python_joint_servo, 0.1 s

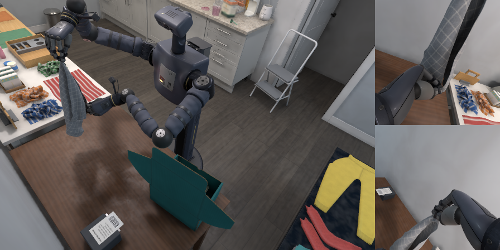R joints 108 36 -57 91 79 -82 27, 575 -109 562, 30 17 -94, 82 46 34, 0, tips 15 45 124, 22 51 126, 5 51 125, -13 47 122, -28 50 110. L joints 71 14 -86 113 6 -72 149, 515 -158 254, 31 -84 -44, -94 -35 0, 0, tips 14 -43 125, 20 -52 126, 4 -47 125, -12 -47 122, -28 -49 109. Torso joints 705. Base. Camera 810 781 1057, -54 -45 -71, -72 69 11
right.servo_j([1.877, 0.627, -0.999, 1.584, 1.376, -1.428, 0.479])
right.gripper.move(0.000)
right.move_thumb(0.015, 0.045, 0.124)
right.move_index(0.022, 0.051, 0.126)
right.move_middle(0.005, 0.051, 0.125)
right.move_ring(-0.013, 0.047, 0.122)
right.move_little(-0.028, 0.050, 0.110)
left.servo_j([1.233, 0.240, -1.507, 1.976, 0.110, -1.261, 2.609])
left.gripper.move(0.000)
left.move_thumb(0.014, -0.043, 0.125)
left.move_index(0.020, -0.052, 0.126)
left.move_middle(0.004, -0.047, 0.125)
left.move_ring(-0.012, -0.047, 0.122)
left.move_little(-0.028, -0.049, 0.109)
torso.move(0.705)
base.move(0.000, 0.000, 0.000)

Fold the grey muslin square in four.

right.servo_j([1.875, 0.632, -0.997, 1.586, 1.379, -1.428, 0.475])
right.gripper.move(0.001)
right.move_thumb(0.018, 0.072, 0.110)
right.move_index(0.019, 0.033, 0.118)
right.move_middle(0.005, 0.043, 0.121)
right.move_little(-0.028, 0.049, 0.109)
left.servo_j([1.251, 0.253, -1.518, 1.989, 0.119, -1.259, 2.623])
left.move_thumb(0.018, -0.074, 0.110)
left.move_index(0.019, -0.032, 0.117)
left.move_middle(0.005, -0.039, 0.121)
left.move_ring(-0.012, -0.048, 0.122)
left.move_little(-0.028, -0.050, 0.109)
